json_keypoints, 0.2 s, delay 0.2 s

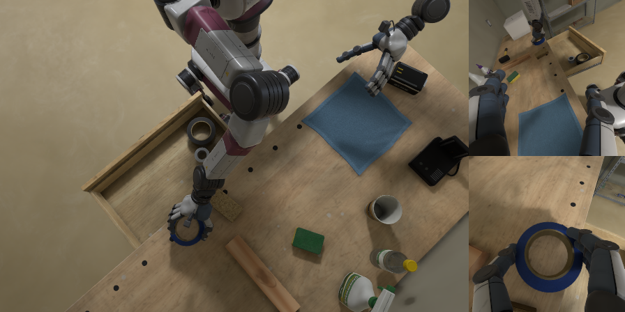R 462 -621 236, 25 -67 -70, -88 -45 13, 93, tips 0 -57 145, 23 40 147, 0 54 147, -23 62 146. L 462 48 435, -5 -89 -46, -87 26 -41, 126, tips 0 76 145, 23 -74 147, 0 -74 147, -23 -74 147. Camera 554 -487 1306, -16 13 -98, 66 75 -1
{"right": {"points": [432.3, -540.1, 320.1, 511.5, -595.4, 229.3, 411.9, -646.5, 243.6], "thumb": [0.0, -56.9, 145.2], "index": [23.0, 40.0, 146.9], "middle": [0.0, 53.8, 146.7], "ring": [-23.0, 62.2, 145.8]}, "left": {"points": [468.4, 154.4, 490.0, 398.9, 67.2, 404.6, 526.1, 28.8, 465.2], "thumb": [0.0, 75.8, 144.9], "index": [23.0, -74.1, 146.5], "middle": [0.0, -74.1, 146.5], "ring": [-23.0, -74.1, 146.5]}}

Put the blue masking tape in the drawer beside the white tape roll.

{"right": {"points": [398.2, -516.3, 321.7, 465.2, -581.3, 231.7, 374.7, -617.6, 244.2], "thumb": [0.0, -42.6, 146.4], "index": [23.0, 43.5, 146.9], "middle": [0.0, 42.9, 146.8], "ring": [-23.0, 38.2, 146.8]}, "left": {"points": [468.3, 154.3, 490.1, 398.8, 67.1, 404.7, 526.0, 28.6, 465.3]}}
